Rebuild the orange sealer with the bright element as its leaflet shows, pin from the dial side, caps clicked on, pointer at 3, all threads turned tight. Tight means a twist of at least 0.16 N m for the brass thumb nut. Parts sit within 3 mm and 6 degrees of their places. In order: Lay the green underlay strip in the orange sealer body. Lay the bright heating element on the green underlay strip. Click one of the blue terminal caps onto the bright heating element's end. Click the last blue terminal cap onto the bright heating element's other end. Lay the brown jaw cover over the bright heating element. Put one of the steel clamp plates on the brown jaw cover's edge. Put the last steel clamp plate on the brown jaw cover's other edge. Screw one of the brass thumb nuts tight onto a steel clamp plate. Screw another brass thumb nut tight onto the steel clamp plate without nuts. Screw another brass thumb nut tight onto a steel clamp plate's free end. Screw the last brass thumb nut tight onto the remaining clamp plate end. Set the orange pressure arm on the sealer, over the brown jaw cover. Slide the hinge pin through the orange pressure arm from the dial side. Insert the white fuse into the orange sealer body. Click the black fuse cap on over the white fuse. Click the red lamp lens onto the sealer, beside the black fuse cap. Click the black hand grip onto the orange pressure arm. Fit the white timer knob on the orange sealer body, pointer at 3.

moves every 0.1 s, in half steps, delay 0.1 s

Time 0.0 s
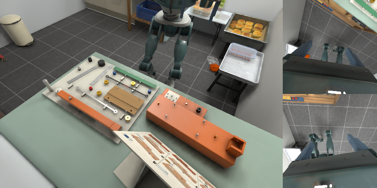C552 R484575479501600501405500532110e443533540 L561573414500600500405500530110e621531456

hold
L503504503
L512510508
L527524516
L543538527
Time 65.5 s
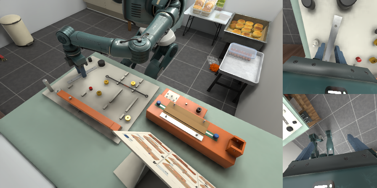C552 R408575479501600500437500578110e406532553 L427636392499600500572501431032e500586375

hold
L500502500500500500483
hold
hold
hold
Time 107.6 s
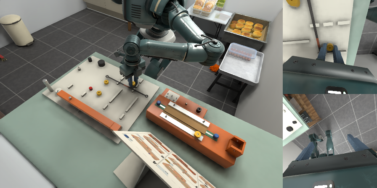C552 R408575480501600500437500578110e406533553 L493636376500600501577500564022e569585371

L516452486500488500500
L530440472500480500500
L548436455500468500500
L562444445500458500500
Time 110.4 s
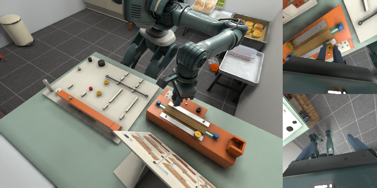C552 R408575480501600500437500578110e406533553 L536617335498600501481499598022e591573386

L500512500
L500512500500502500500
L500512500
L500512500
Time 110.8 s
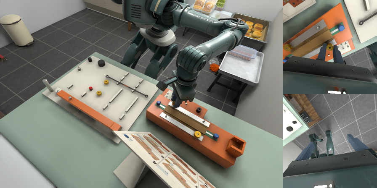C552 R408575480501600500437500578110e406533553 L536620335498600502482498598022e591573386

L500510500
L500508500
hold
L500500500
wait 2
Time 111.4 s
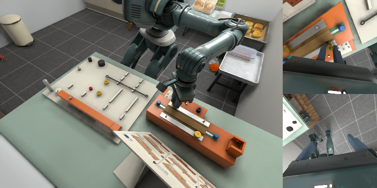C552 R408575480501600500437500578110e406533553 L536621335498600501482498598022e591573386

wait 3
L500500500499546502500
L500500500499592502500
L500500500499614502500
L500500500497614501500
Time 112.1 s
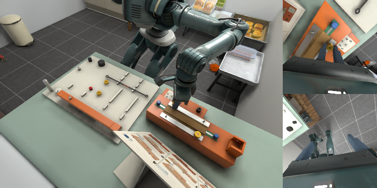C552 R408575479501600500437500578110e406533553 L536621335498600502524499597022e591573386

L499500502497614501500
L499500502497616501500
L499500502499616502500
L499500502499616502500
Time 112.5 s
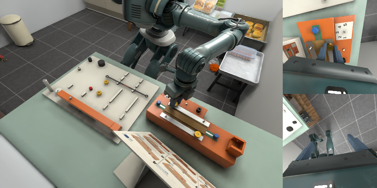C552 R408575479501600500437500578110e406533553 L536621335498600501588501547022e591572386

L499500502498616503500
L501500503498616503500e505504503
L501500503499616502500
L502500501501614503500
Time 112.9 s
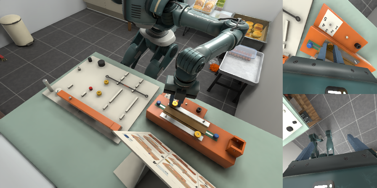C552 R408575479501600500437500578110e406533553 L536621335498600501594502465022e591573386

L502500501501614503500
L502500501499614502500
L502500501499614502500
L502500501499614502500
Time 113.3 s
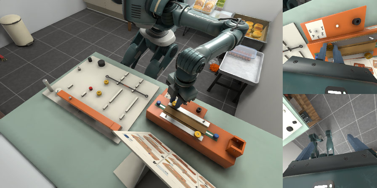C552 R408575479501600500437500578110e406533553 L535621335498600501537502407022e591573386

L502500501497616501500
L502500501497614501500
L502500501497614501500
L502500501497614501500e501508498
